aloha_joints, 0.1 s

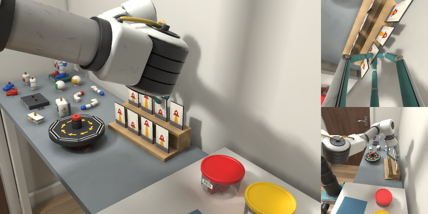R joints 68 19 -81 86 51 -82 67, 701 -23 151, 32 -1 -95, 95 -1 32, 3, tips 0 -10 200, 6 4 200, -5 4 201. Torso joints 474. Base. Camera 28 -644 583, 65 61 -45, 69 -72 4
[1.179, 0.339, -1.418, 1.494, 0.894, -1.425, 1.166, 0.02, 0.000, -0.010, 0.200, 0.006, 0.004, 0.200, -0.005, 0.004, 0.201, 0.474, 0.000, 0.000, 0.000]

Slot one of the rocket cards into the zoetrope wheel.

[1.178, 0.339, -1.419, 1.495, 0.894, -1.426, 1.168, 0.00, 0.000, -0.002, 0.197, -0.002, -0.001, 0.196, 0.003, -0.002, 0.196, 0.474, 0.000, 0.000, 0.000]
